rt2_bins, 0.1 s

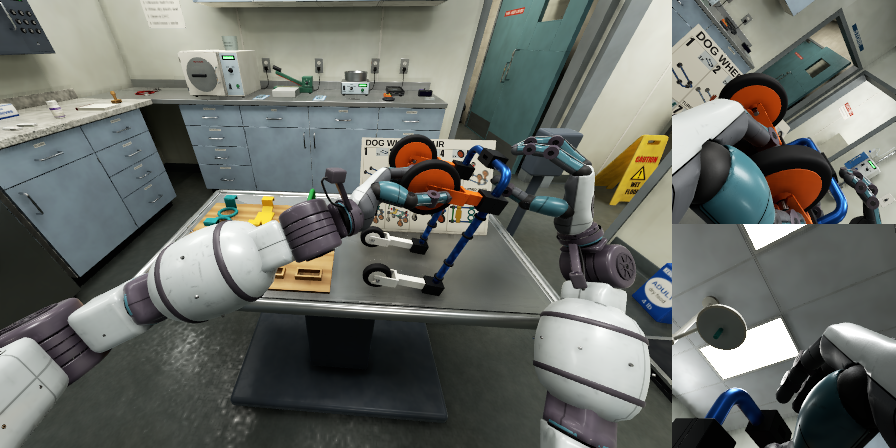R 742 -315 315, 57 80 17, 0 -21 98, 45, tips 22 25 153, 30 90 155, 6 90 154. L 688 -160 286, -1 -100 -2, -100 1 -1, 29, tips 23 -32 153, 34 -83 154, 10 -82 154. Base. Head 3 36. Camera 261 6 511, 81 4 -59, 5 -100 0

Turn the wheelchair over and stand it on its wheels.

0 132 134 130 129 128 128 163 128 126 129 128 128 128 128 127 128 128 128 128 128 128 128 225 128 128 128 128 128 128 128 128 128 128 128 128 128 128
